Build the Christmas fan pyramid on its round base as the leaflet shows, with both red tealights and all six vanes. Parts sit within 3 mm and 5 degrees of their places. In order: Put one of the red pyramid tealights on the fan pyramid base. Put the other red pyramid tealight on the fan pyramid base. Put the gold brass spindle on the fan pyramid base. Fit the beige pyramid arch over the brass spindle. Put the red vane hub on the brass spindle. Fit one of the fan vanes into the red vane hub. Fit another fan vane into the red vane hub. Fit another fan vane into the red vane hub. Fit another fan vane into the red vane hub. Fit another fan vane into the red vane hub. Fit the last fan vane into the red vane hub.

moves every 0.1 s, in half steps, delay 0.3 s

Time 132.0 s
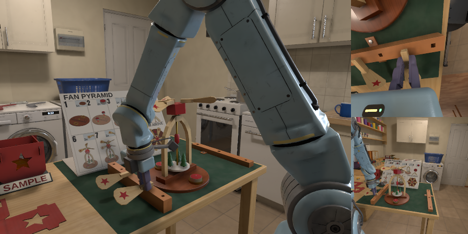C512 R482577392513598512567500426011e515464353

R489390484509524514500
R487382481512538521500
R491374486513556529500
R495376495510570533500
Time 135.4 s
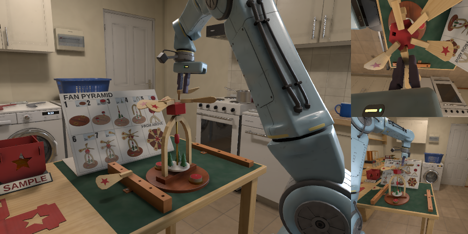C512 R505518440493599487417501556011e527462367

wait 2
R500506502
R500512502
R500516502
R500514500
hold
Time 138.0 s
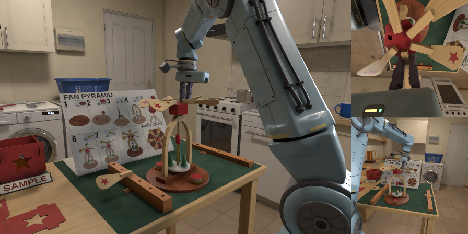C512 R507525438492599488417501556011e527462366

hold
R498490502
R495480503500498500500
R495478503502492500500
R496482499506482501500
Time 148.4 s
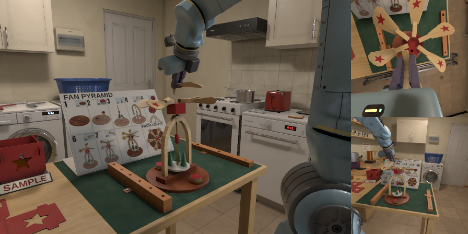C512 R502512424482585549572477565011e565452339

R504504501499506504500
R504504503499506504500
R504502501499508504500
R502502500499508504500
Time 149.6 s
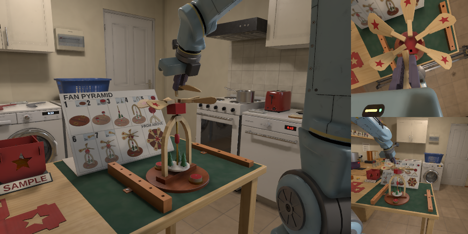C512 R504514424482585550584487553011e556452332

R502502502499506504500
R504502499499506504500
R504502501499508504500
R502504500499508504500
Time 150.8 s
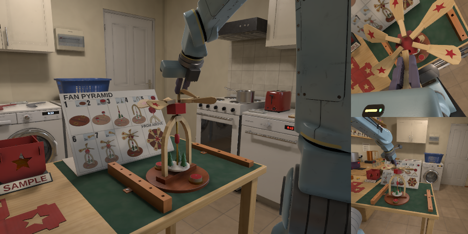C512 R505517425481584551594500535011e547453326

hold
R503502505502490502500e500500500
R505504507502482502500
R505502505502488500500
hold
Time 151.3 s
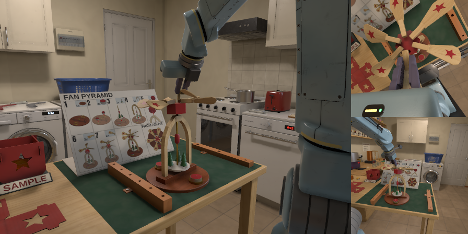C512 R505517425481584551593500536011e547453326

hold
hold
hold
hold
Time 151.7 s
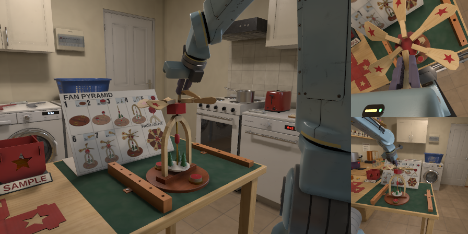C512 R506517426476583550590500543011e548453327

hold
R500506500e494500499
R500514500e492500500
R500516500e493502503
R500514500e495502503
R500508500e496500501
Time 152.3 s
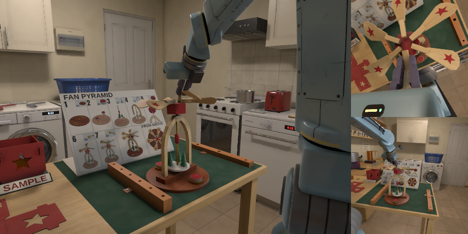C512 R506518426476583550591500542011e548453327

Re498500500
hold
hold
hold
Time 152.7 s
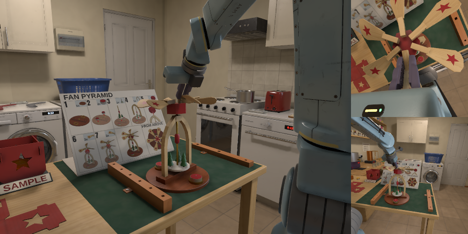C512 R506521426476583550590500543011e546453327

R501510496502502500500
R504522493502506500500e484502489
R504524489504512501500e473506480
R506518489504514501500e470508476
R504510493e479506482
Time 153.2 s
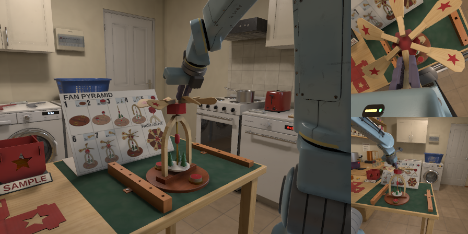C512 R507523425477583552591500541011e545453326

R502504498
R502498500502500500500
R504496501504500503500
hold
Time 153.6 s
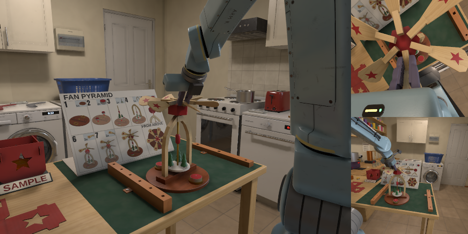C512 R507525423480581555594499535011e541454323

R500500500502500500500
R496500499e485504493
R495500497e482504490
hold
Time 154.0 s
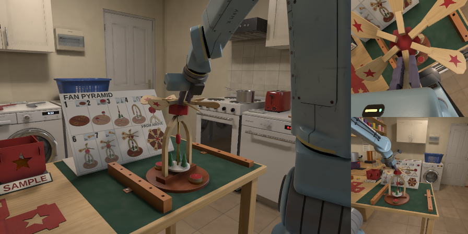C512 R508525424479580556594500535011e541454322

hold
hold
hold
hold
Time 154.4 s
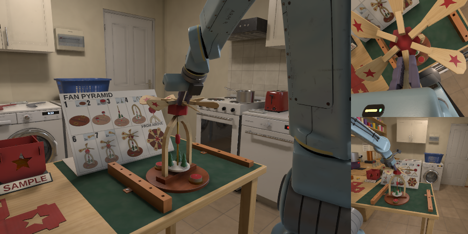C512 R507525423479580556594499535011e539455321

R500500500500502500500
hold
Re491504496
hold
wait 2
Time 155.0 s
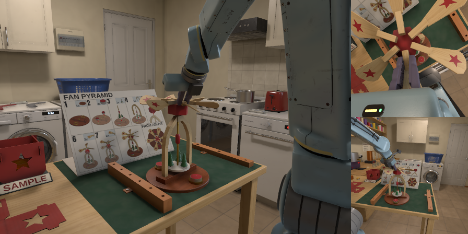C512 R507525423480580556594499534011e538455321

hold
hold
hold
Re491502496
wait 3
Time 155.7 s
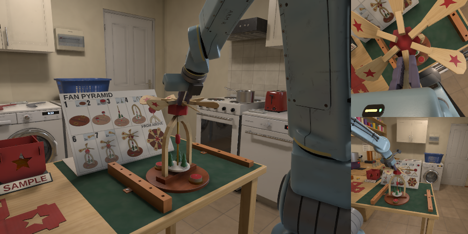C512 R507525423480580556594499534011e537455320

hold
hold
R500498500500502500510
R500498500500502500509
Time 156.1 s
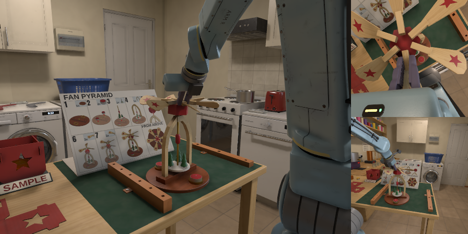C512 R507525423480580556594499534011e536456320

R500500500500500500500
hold
hold
hold
hold
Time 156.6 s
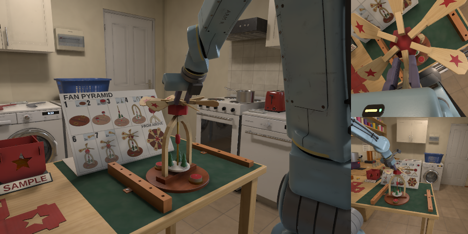C512 R507525423480580557594499534020e536456320

hold
R504488501
R506472501e485506485
R509454494e482510470
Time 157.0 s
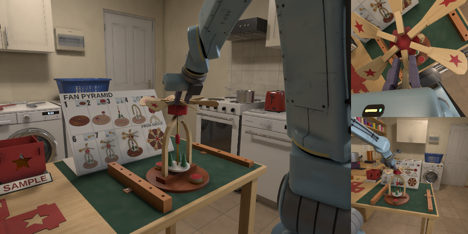C512 R507525423480580557594500534020e536456320

R511440484500500500536
R518430471
R521428465
R516442469
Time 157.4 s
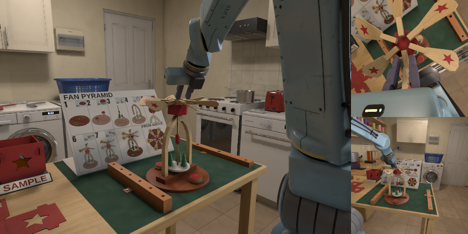C512 R509517422480580556594499534020e533458314

R512462480
R506482491
hold
R500500500
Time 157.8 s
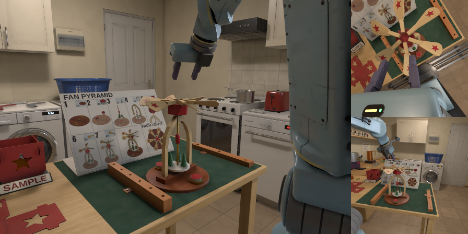C512 R512504416480580557594500534056e533460305

hold
hold
hold
hold
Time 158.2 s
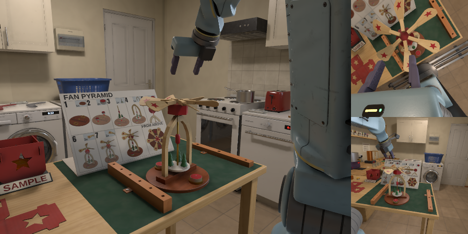C512 R513502415480580556594499534056e533460305

hold
hold
hold
hold
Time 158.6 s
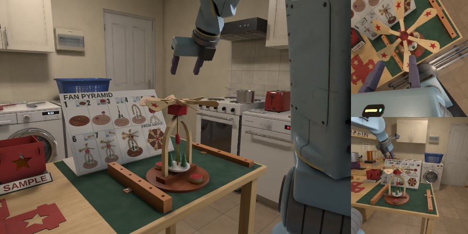C512 R513502415480580556594499534056e533460305

hold
hold
hold
hold
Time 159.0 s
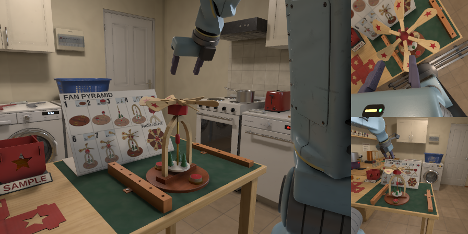C512 R513502415480580556594499534056e533460305

done
